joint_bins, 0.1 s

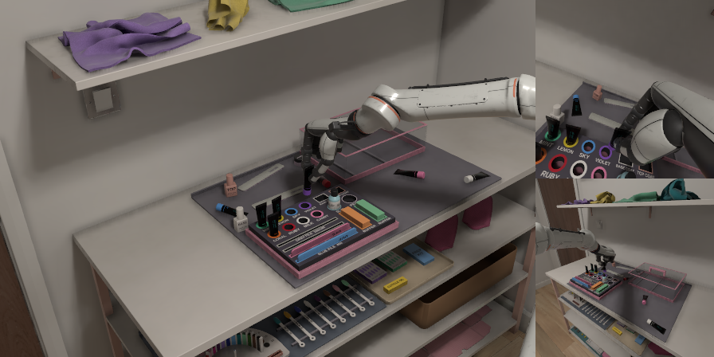R joints -3 10 95 -32 36 43, 755 19 139, 26 17 -95, 85 -50 14, 0, tips 21 52 176, 23 78 178, 9 64 89, -14 61 79, -31 60 72. Torso joints 296. Base. Camera 153 1184 931, 45 -72 -52, -86 -51 -5

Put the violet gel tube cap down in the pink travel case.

131 128 130 141 123 120 0 128 128 128 128 128 128 128 128 128 128 128 128 128 128 128 128 128 128 128
